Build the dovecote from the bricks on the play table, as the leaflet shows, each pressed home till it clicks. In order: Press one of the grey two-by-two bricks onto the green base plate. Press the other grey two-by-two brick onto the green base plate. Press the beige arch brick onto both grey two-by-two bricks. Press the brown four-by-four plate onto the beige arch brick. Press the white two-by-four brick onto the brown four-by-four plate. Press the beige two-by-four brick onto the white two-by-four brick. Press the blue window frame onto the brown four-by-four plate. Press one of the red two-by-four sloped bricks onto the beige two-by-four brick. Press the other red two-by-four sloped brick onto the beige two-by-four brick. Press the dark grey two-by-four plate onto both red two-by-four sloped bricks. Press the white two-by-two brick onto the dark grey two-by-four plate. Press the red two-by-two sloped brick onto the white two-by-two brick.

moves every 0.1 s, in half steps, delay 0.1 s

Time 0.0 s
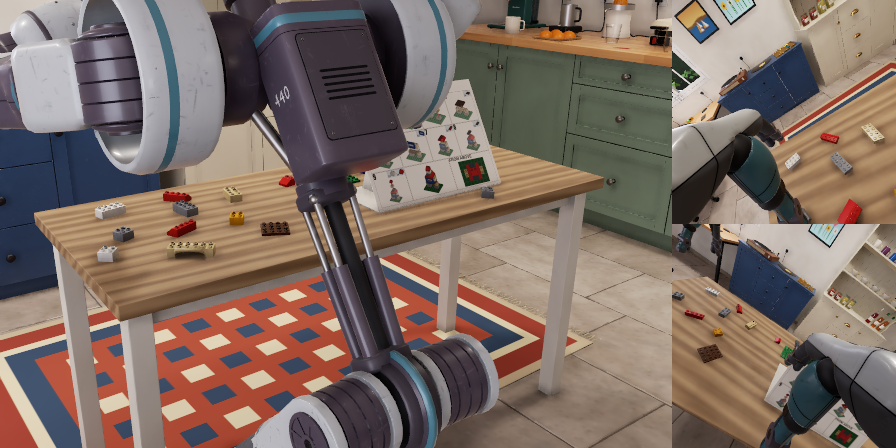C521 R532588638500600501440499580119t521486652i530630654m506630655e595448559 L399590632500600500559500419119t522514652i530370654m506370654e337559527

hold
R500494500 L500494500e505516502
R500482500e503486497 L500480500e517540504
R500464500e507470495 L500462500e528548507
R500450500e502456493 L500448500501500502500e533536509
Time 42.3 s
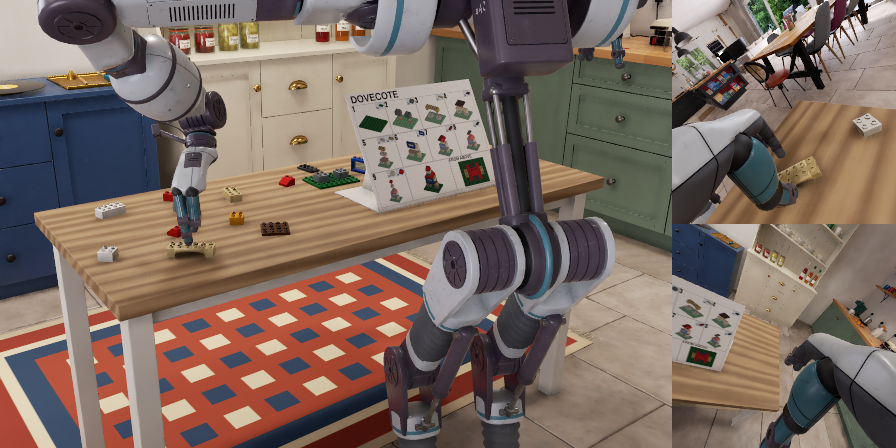C521 R663565700500600501472499596119t521486652i530630654m506630655e696427604 L428643594500600498495502600028t521476653i522409655m509445592e402523541

L500524500t500497500i500504500m500500501
Lt499502500i499497500
Lt500501500
hold
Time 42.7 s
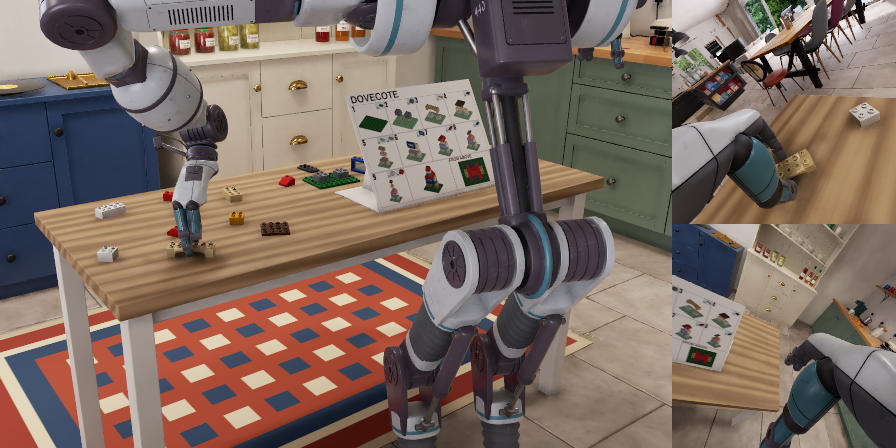C521 R663565700500600501472499596119t521486652i530630654m506630655e696427604 L428647594500600498496502600023t521473653i522412655m509445593e401524542

Li500499500
Lt500497500i500503500
L500502500t500496500i501504500
Li501504500
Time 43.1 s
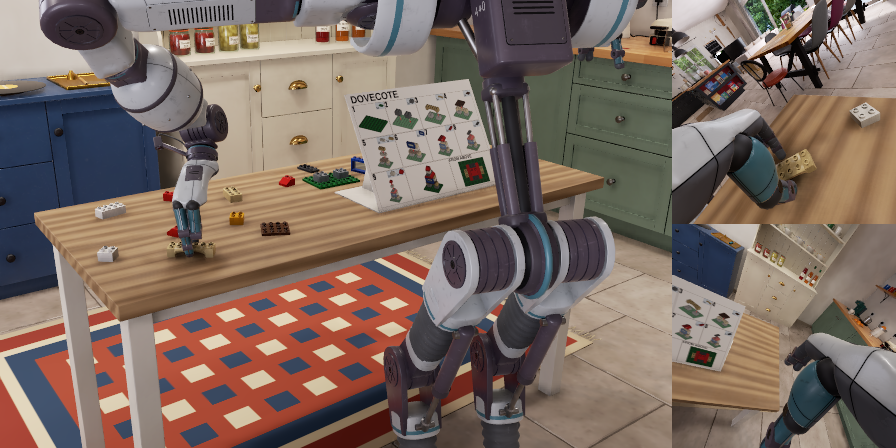C521 R663565700500600501472499596119t521486652i530630654m506630655e696427604 L428647595500600498496502600020t522470653i523414655m509445593e401524542

Lt500497500i501504500
Lt500497500i500504500
Lt500497500i500504500
Lt500497500i500504500
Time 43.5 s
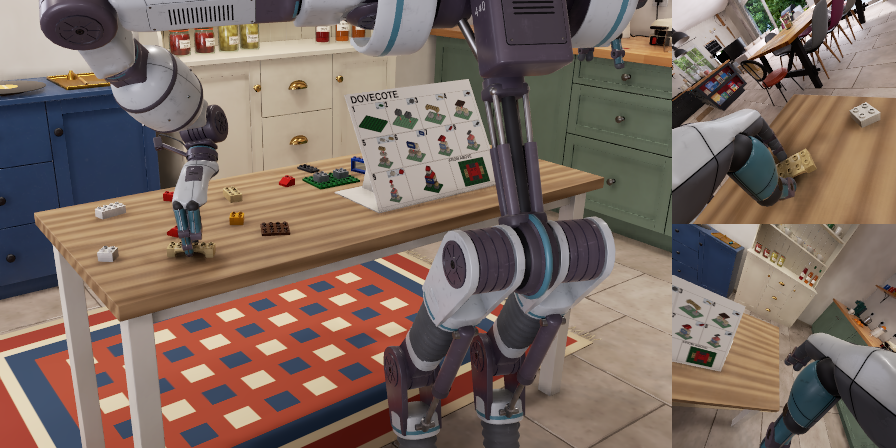C521 R663565700500600501472499596119t521486652i530630654m506630655e696427604 L428647594500600498496502600015t522467653i523418655m509445593e401525542

hold
Lt501488497i502512496m500500497
Lt501479494i503520493m500501496
Lt502477493i504522493m500501496
L500502500t502477493m500500496
Li503522493m500500496
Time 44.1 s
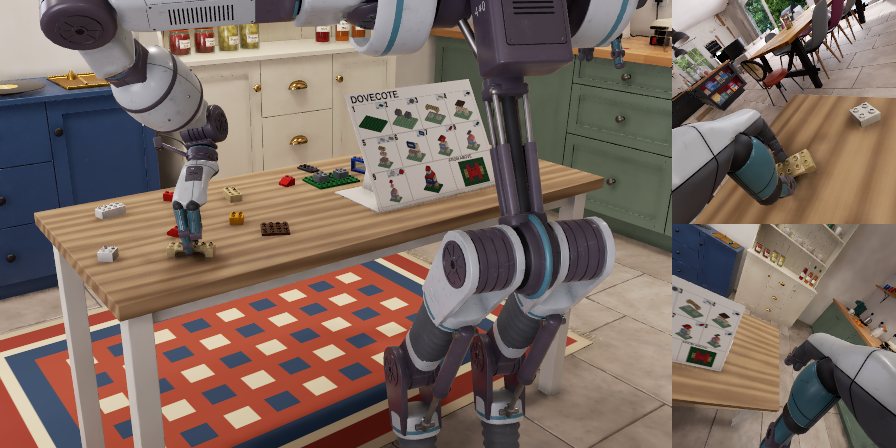C521 R663565700500600501472499596119t521486652i530630654m506630655e696427604 L428648595500600498496502600012t521465652i524420654m509446588e401525542

L500498500m500500496
L500486500m500500496
L500468500
L511452517500498500500m500500496
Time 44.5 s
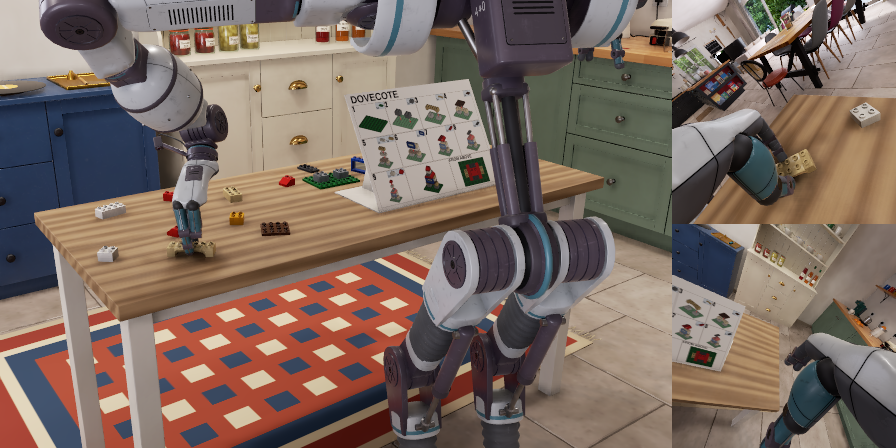C521 R663565700500600501472499596119t521486652i530630654m506630655e696427604 L428646595500600498496502600012t521465653i523420654m509446583e402524541

L526446548500494500500
L544454582500490500500
L555474606500488500500m500499498e483528596
L563490617500486500500
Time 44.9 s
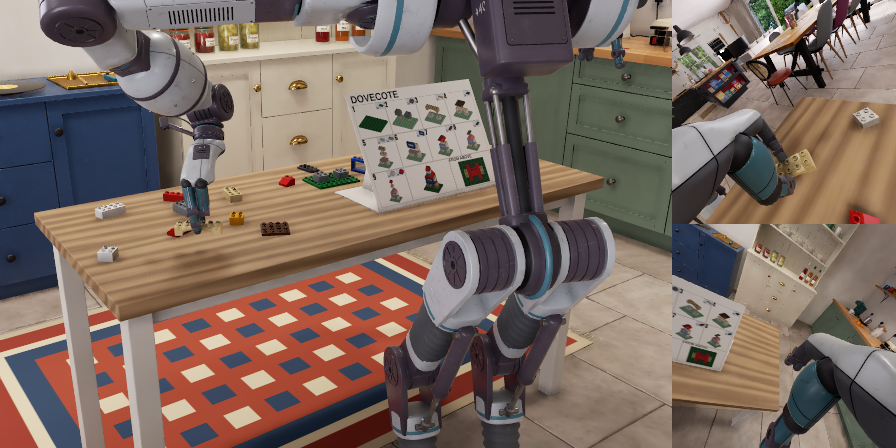C521 R663565700500600501472499596119t521486652i530630654m506630655e696427604 L435636607500600498490502599012t521465653i523420654m509446580e400526549

L568494628500484500500
L570492630499482498500
L565494617499484498500
L565492617502484499500
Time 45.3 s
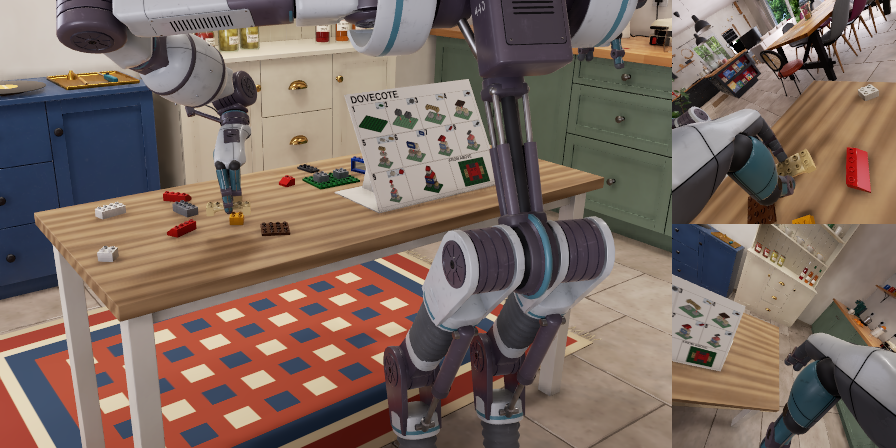C521 R663565701500600501472499596119t521486652i530630654m506630655e696427604 L448634632500600498479502598013t521465653i523420654m509445579e399532575

L566494618502484499500
L564494619502484499500e521518618
L564494619501484497500e527516616
L564494619502484499500e530514608
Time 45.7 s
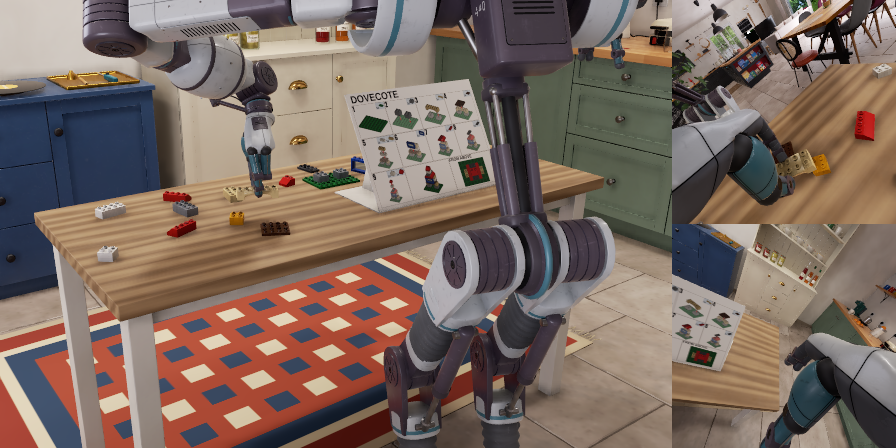C521 R663565700500600501472499596119t521486652i530630654m506630655e696427604 L460633653500600498469502595013t521465653i523420654m509445579e403536599

L565494617502484499500e538518606
L565492617502486499500e544518605
L563492617502486499500e547516602
L565494617502484499500e553518600
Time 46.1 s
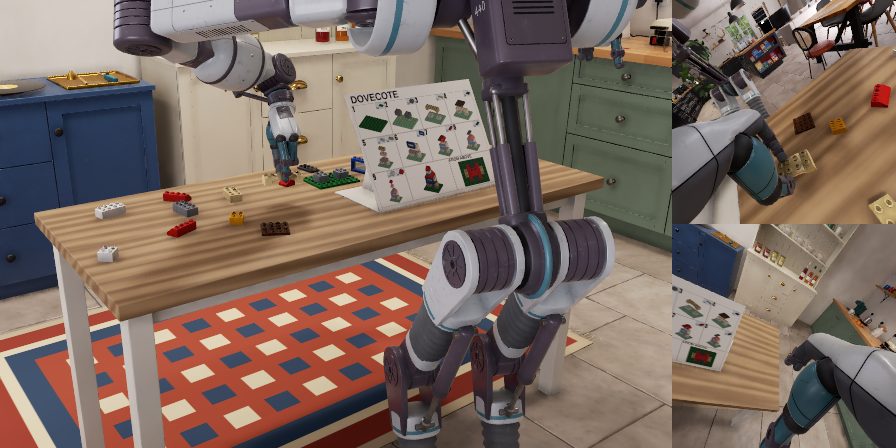C521 R663565700500600501472499596119t521486652i530630654m506630655e696427604 L473631677500600498459502591013t521465653i523420654m509445579e411540621

L564494619502484499500e555514595
L564492619502484499500e560512593
L563494617502484499500e566512591
L562494613502486499500e568510584
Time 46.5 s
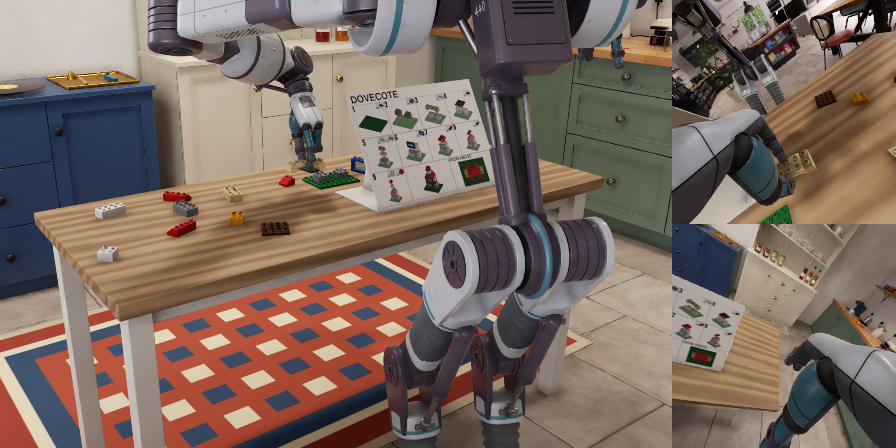C521 R663565700500600501472499596119t521486652i530630654m506630655e696427604 L488630704501600497448503586013t521465653i523420654m509445579e424543641

L558496609503486501500e571510580
L548510589503488501500e563514564
L532530563504492500500e548520544
L516544532504496499500e530524523
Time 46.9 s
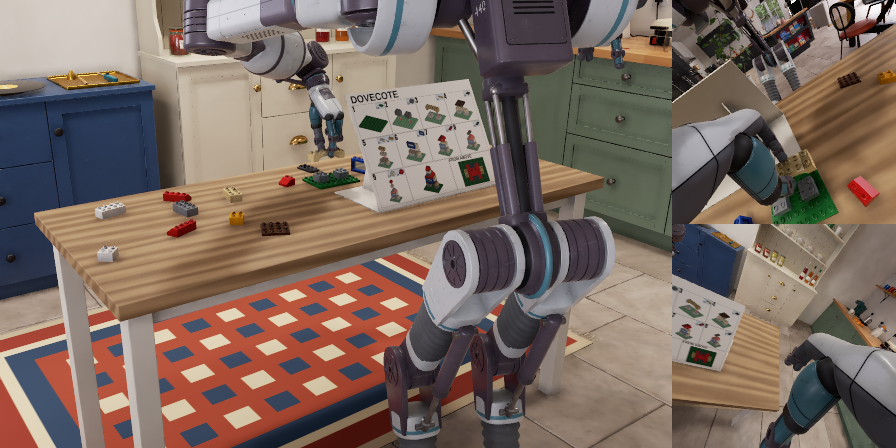C521 R663565700500600501472499596119t521486652i530630654m506630655e696427604 L497631721501600497442503581013t521465653i523420654m509445579e437545655

L502542512t504478494m500499500
L499528503
hold
L500502500
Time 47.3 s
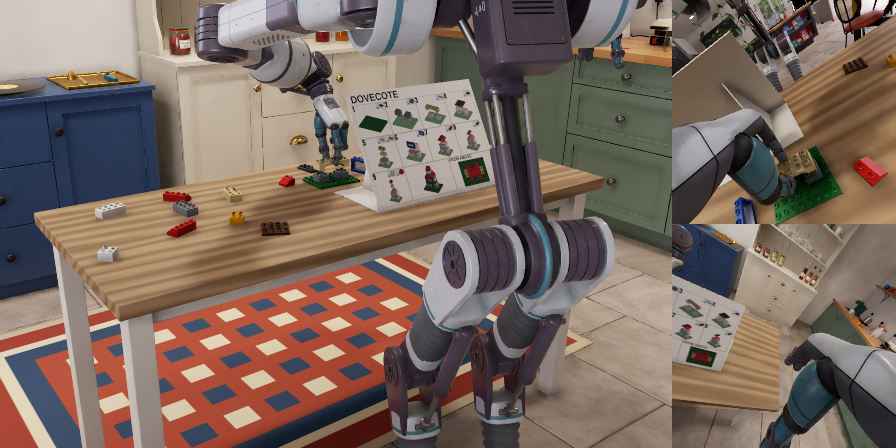C521 R662565700500600501472499596119t521486652i530630654m506630655e696427604 L498638724502600498441502581013t522465653i523420654m509444579e439549656

hold
hold
hold
hold
hold
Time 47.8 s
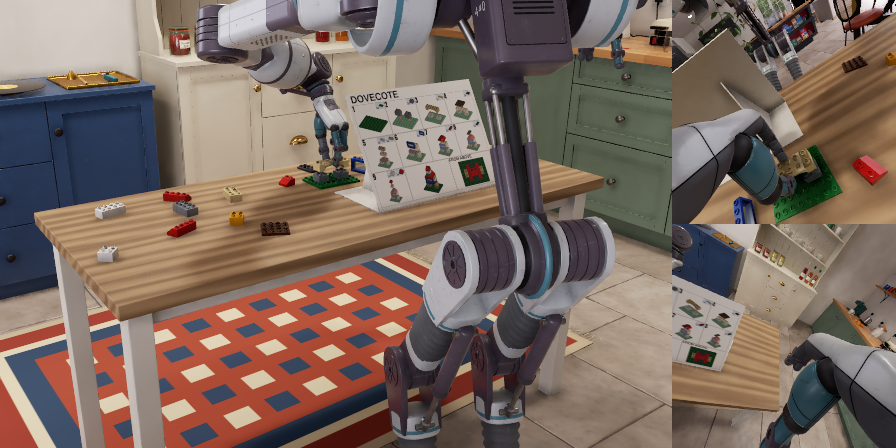C521 R663565700500600501472499596119t521486652i530630654m506630655e696427604 L498638724501600499441502581013t522465653i523420654m509444579e439549656

L500506500501502502500
L501512502
L501514502501502502500
L498510501
hold
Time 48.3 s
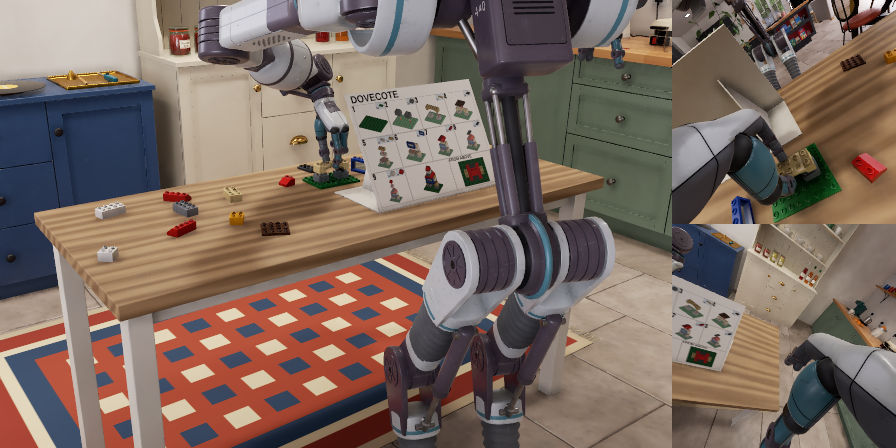C521 R663565700500600501472499596119t521486652i530630654m506630655e696427604 L499640724500600499442501582013t522465653i523420654m509444579e440550656

L500504500
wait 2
L500502500
hold
Lt502477493
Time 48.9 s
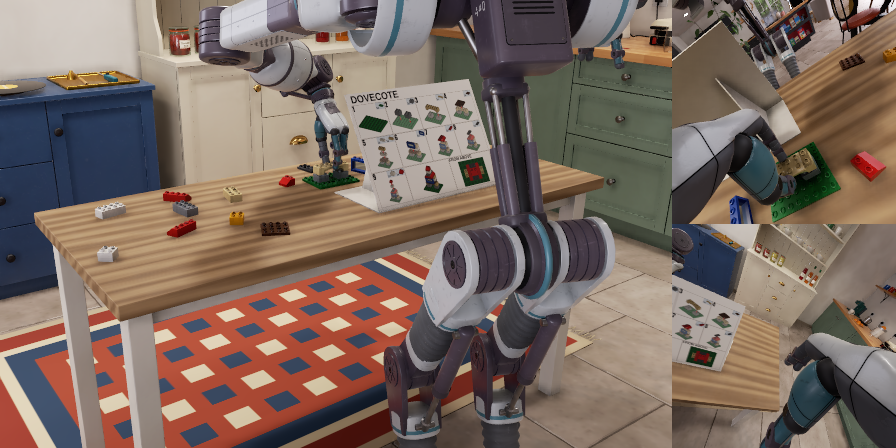C521 R663565700500600501472499596119t521486652i530630654m506630655e696427604 L498640724500600499442501582013t522465653i523420654m509444579e440550656

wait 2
L500506500
L500510500
L500512500
L500516500
L500518500
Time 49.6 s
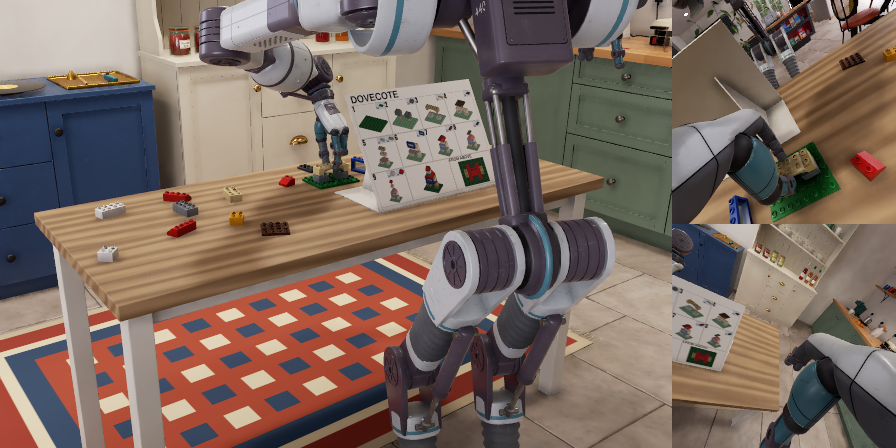C521 R663565700500600501472499596119t521486652i530630654m506630655e696427604 L498641724500600499442501581013t522465653i523420654m509444579e440550656

L500516500
L499516498
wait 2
L500510500500500500500t501489497i502511497
L500506500t501500500i500501500
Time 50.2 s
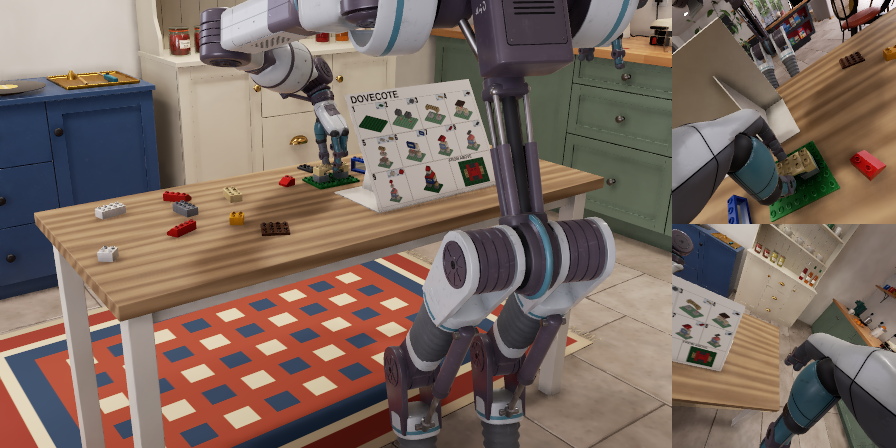C521 R663565700500600501472499596119t521486652i530630654m506630655e696427604 L498642724500600500442500581013t522466653i523420654m509444579e440551656

L500504500t500501500i500499500
L500500500
L500498500i500499500
L500494500t500501500
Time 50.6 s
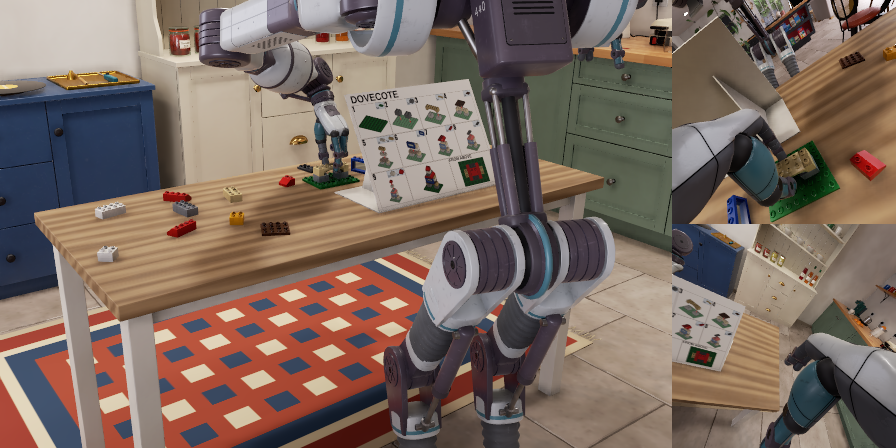C521 R663565700500600501472499596119t521486652i530630654m506630655e696427604 L498642724500600500442500581017t522468653i523417654m509444579e440551656

L500480500t500505500i499496500m500500501e496484501
L500464500t500509500i499490500m500501506e492476501
L500452500i499492500m500500507e489472498
L501454497t499504500m500500507e489478498
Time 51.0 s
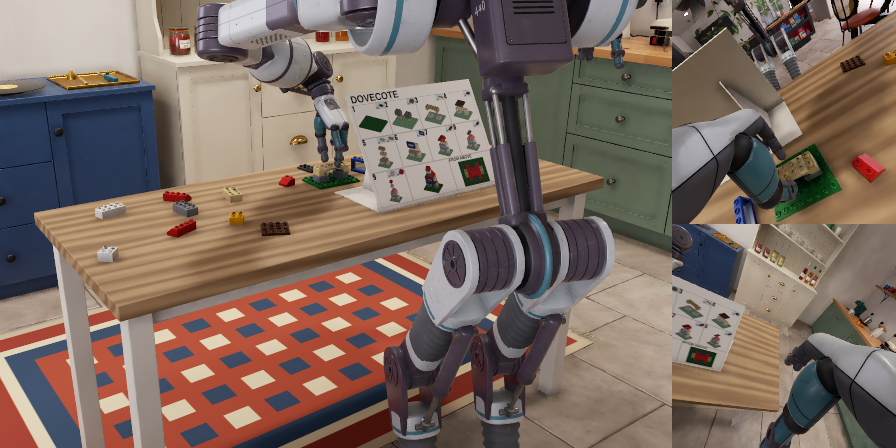C521 R663565700500600501472499596119t521486652i530630654m506630655e696427604 L498636724500600500442500581028t522475653i522409654m509445584e438547656

L501466502m500500507
L500486500m500501506
Lm500501505
hold
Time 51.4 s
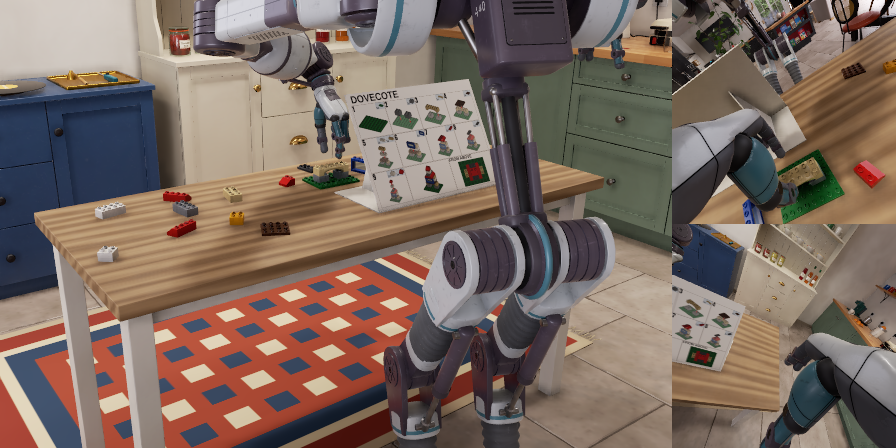C521 R663565700500600501472499596119t521486652i530630654m506630655e696427604 L498631724500600500442500581029t521476653i522408654m509445592e437545655

hold
Lt500501501i500498501
Lt500509502i499489502
Lt500522502i500480502
Lt500529499i500470498
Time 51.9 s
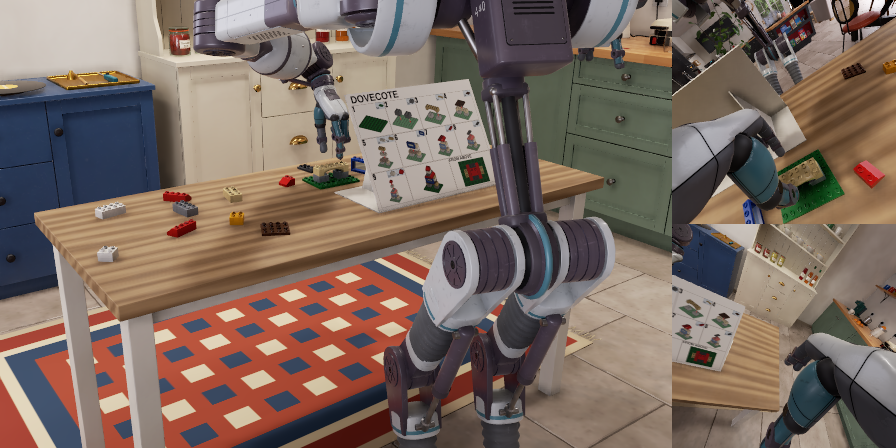C521 R663565700500600501472499596119t521486652i530630654m506630655e696427604 L498631724500600500442500581045t521487655i521396657m509446593e437545655

Lt501525498i501474496
Lt500517497
hold
hold
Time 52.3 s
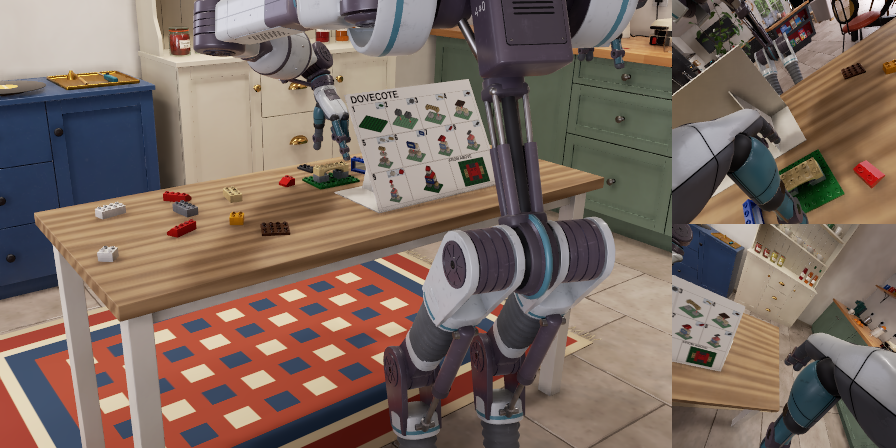C521 R663565700500600501472499596119t521486652i530630654m506630655e696427604 L498631724500600500442500581085t521513652i522371653m509446593e437545655

hold
L495502481500502500500t500497501i499510502
L486502458500506500500t500494502i499513502
L474502426500510500500t500491501i500514501
L468500403500514500500t500489501i500511500e440488437
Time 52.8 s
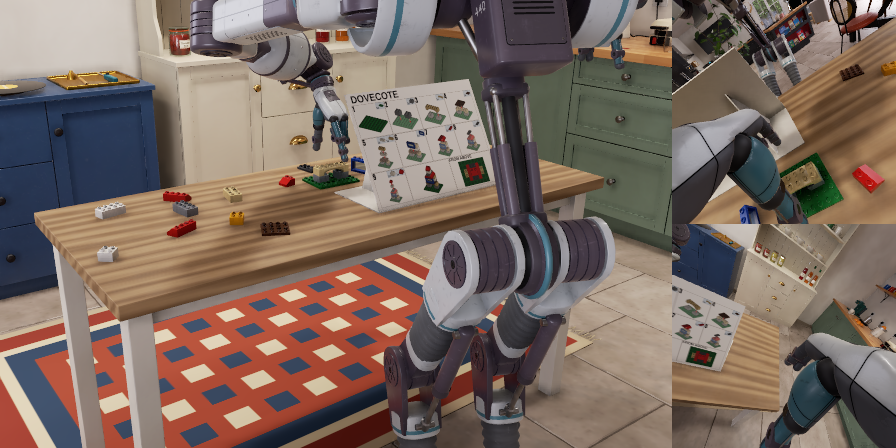C521 R663565701500600501472499596119t521486652i530630654m506630655e696427604 L496631716500600500445500584072t521508654i521384655m509446593e432545650

L460502383500516500500t500489500i500510500e434486427
L460502376500518500500t500490499i500510496e433484418
L458504372498518501500t500490499i500507497e435488413
L459502374497518499500t500491499i500504496e442488413
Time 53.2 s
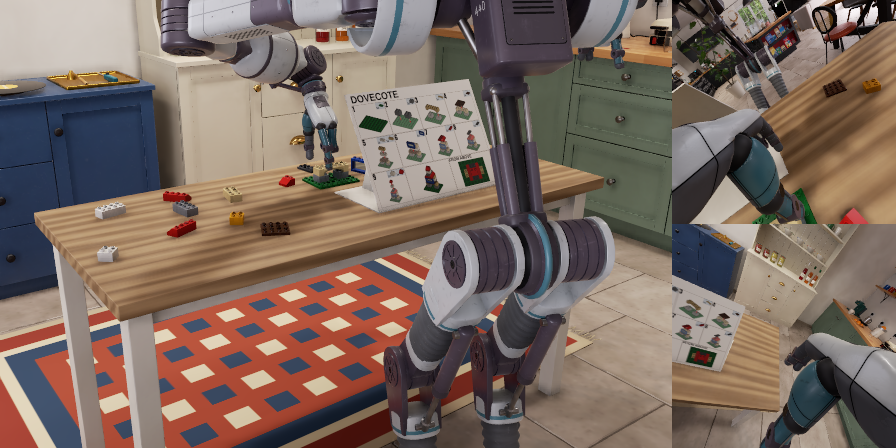C521 R663565700500600501472499596119t521486652i530630654m506630655e696427604 L489632695500600501454499589054t522495653i522397653m509446593e419542634

L457502373497518499500t500493498i500502496e447488409
L457502373498518501500t500495497e450486408
L458502372498518501500t500495497i500501500e454486406
L458504372496518501500t501492501i501507500m500500498e458486405
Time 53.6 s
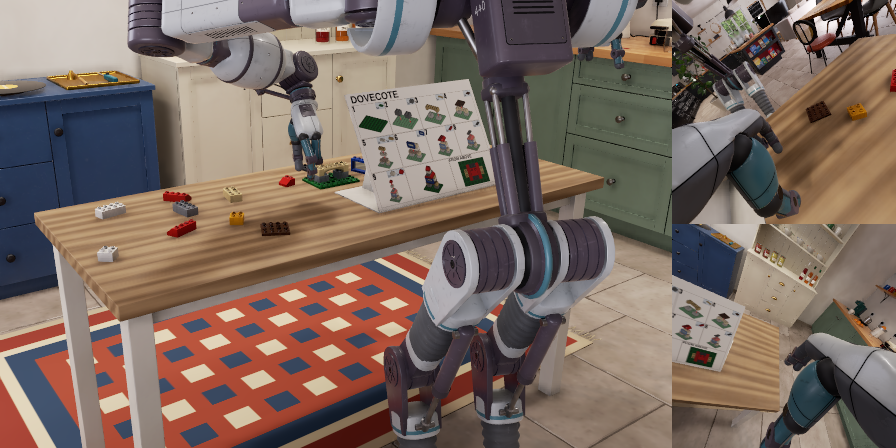C521 R663565700500600501472499596119t521486652i530630654m506630655e696427604 L481632670500600501465499594043t522486651i522400648m509446593e408539615

L458502372497516499500t500501500i500500499m499500500e465486402
L458504372497516499500t500500499i500501500
L461506380498516501500t500496500i500504499m500500498
L464510394498516501500t501488500i502512498m500500496
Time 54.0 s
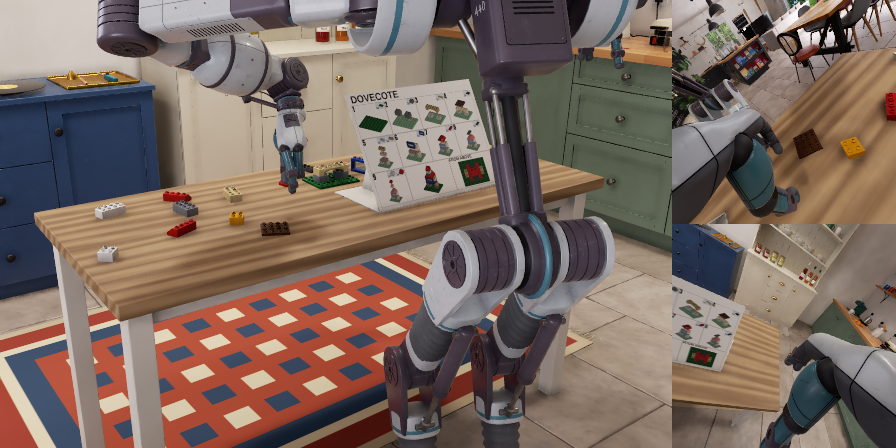C521 R663565700500600501472499596119t521486652i530630654m506630655e696427604 L472633641500600501478499598038t522482650i522403648m508446592e401536593

L476528424498512501500t501488501i502511498
L484544452i501506499m500500496
L493546481t499511497i498488501m500500504
L496536495498502501500t499512500i498489501e502508512
